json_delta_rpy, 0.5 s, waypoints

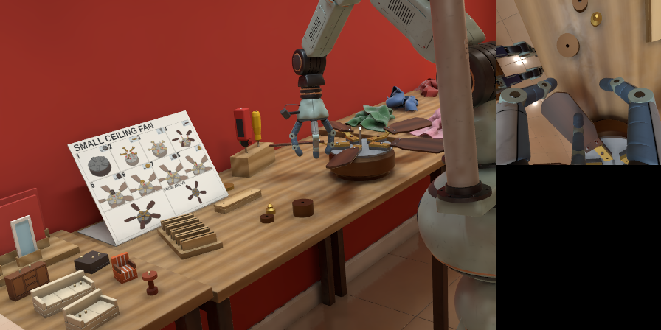R 509 -127 153, -8 13 -99, 68 -72 -15, 74, tips 0 -45 147, 39 22 146, -39 22 146. Base. Camera -493 1152 617, 68 -68 -29, -73 -68 -11

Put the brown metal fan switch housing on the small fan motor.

{"arm": {"position": {"x": -18.1, "y": 92.6, "z": -83.0}, "rotation": {"roll": -6.8, "pitch": -3.9, "yaw": 24.4}, "thumb": {"thumb_x": 0.0, "thumb_y": 0.7, "thumb_z": -0.1}, "index": {"index_x": -0.3, "index_y": -0.2, "index_z": -0.1}, "middle": {"middle_x": 0.1, "middle_y": -0.1, "middle_z": -0.3}}, "base": {"forward": -0.1, "left": -0.1, "turn_left": 0.0}}
